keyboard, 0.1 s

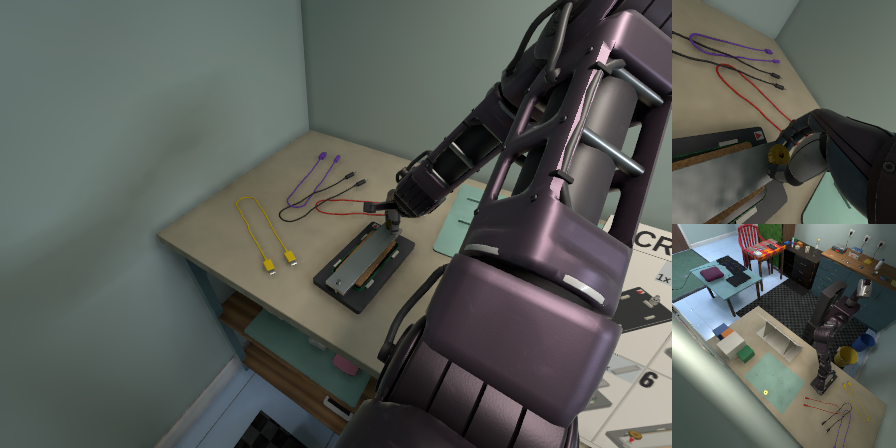R 123 462 478, 0 100 4, 3 -4 100, 24, tips 12 21 105, 20 57 105, 5 57 105, -8 34 55, -18 33 50. Base. Head -53 44. Camera 1364, 0 70 72, 100 0 0

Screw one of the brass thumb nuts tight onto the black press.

> x18 thumb 1 4 -3 index 0 -3 -1 middle -1 -2 -1 ring 0 0 -2
